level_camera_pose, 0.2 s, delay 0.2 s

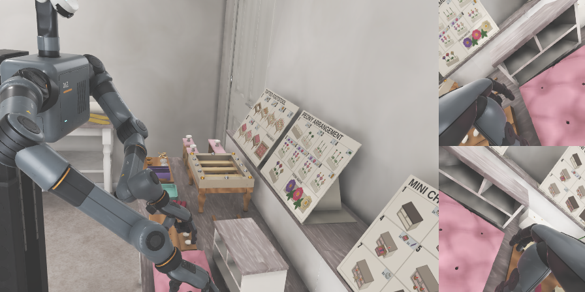R -13 681 805, 0 100 0, 100 0 10, 76, tips 17 0 123, 28 93 124, 6 93 125, -13 40 66. L -73 681 1087, 1 100 0, -95 1 -32, 51, tips 17 0 123, 28 -92 125, 6 -44 74, -13 -40 66. Base. Camera 759, 3 32 95, 100 -8 0
R497670451500600500600500510076t500500500i500500500m500500500r500500500 L482670522501600500405501468051t500500500i500500500m500500500r500500500 B500500500

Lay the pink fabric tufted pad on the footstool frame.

R496678453501600499600499509076r500501499 L482678520501600500405501468051i500499499
